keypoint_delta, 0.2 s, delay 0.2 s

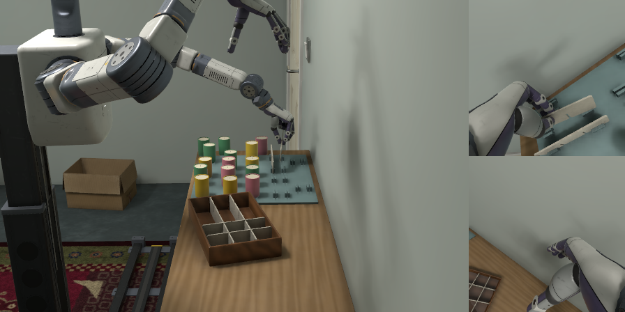R 47 236 1356, 0 100 0, 100 0 6, 96, tips 15 -12 123, 21 106 124, 4 106 125, -13 107 122, -28 104 102. L 155 684 2015, 0 100 0, -100 0 2, 0, tips 15 -39 124, 24 -51 125, 6 -54 125, -10 -41 57, -22 -41 52. Base. Camera 786, -1 34 94, 100 2 0

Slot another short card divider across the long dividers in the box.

R500500500 L488461468499501498499501494t501488496i498506497m500505497r500499499l500500499 B500500500
